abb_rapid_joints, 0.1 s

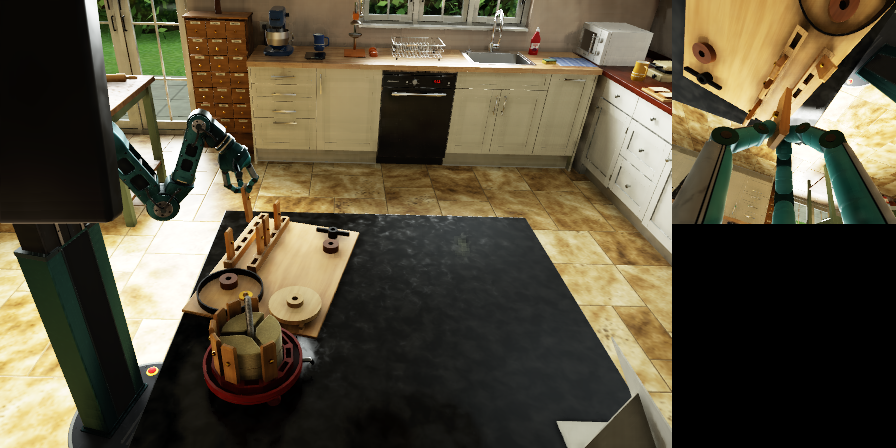R joints -33 20 137 -11 -113 -153, 396 213 255, 3 25 -97, -100 -4 -4, 5, tips 0 -19 152, 6 3 149, -6 4 148. Torso joints 842. Base. Camera 977 -1010 952, -19 83 -53, 97 24 2
MoveAbsJ [-32.7,19.8,137.3,-11.3,-113.1,-153.0], vmax, fine, tool0;
g_MoveTo 5.3;
Set_thumb [0.0,-18.7,152.3];
Set_index [6.0,3.5,148.6];
Set_middle [-6.3,3.6,148.1];
Set_torso [842.2];
Set_base [0.0,0.0,0.0];

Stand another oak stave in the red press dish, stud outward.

MoveAbsJ [-24.9,25.0,137.3,-8.0,-113.4,-156.9], vmax, fine, tool0;
g_MoveTo 12.4;
Set_thumb [0.0,15.3,128.4];
Set_index [-8.5,-16.5,132.6];
Set_middle [5.2,-14.4,136.1];
